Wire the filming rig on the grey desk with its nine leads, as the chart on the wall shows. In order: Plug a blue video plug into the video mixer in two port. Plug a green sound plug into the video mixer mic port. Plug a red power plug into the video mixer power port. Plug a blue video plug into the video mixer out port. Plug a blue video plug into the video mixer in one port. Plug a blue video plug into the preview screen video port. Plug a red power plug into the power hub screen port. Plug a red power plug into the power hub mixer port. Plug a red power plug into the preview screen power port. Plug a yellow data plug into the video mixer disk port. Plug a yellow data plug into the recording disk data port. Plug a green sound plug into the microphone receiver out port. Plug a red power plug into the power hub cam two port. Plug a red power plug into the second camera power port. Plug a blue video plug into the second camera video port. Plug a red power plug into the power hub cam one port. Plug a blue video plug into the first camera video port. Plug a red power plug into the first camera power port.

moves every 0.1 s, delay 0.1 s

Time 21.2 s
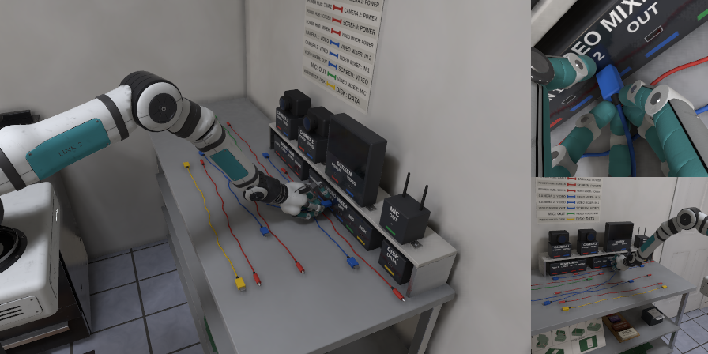C532 R542683495577553535449585485029t500456647i512497648m507509648r494510648l488498648e445572428

Rt500518500i517493497m509512498r488515497l484492497
Ri518493497r490512498l482492497
Ri512497500r495507500l489496500
Ri503500502r499501501l497500502
Ri498501502l502501502
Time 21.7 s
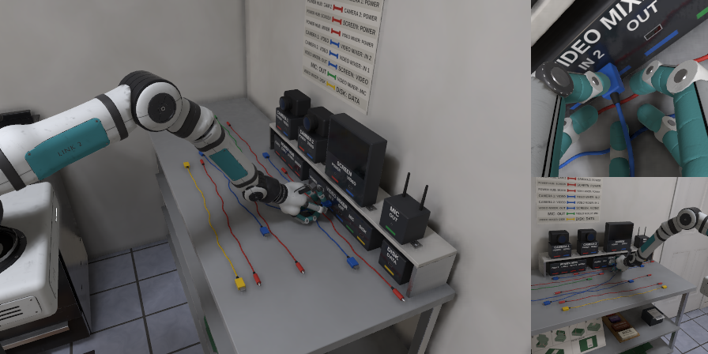C532 R542683495577553535449585485037t500474647i527491645m515520646r484522646l473491645e445572428

hold
Rt500498500i501500500m502502500r499502500l499500500
R497496498t500494500i505498500m503505500r497505500l495498500
R494492497t500491500i508497500m505507500r495507500l491497500
R490485495t500490500i510497500m506509500r494509500l490497500
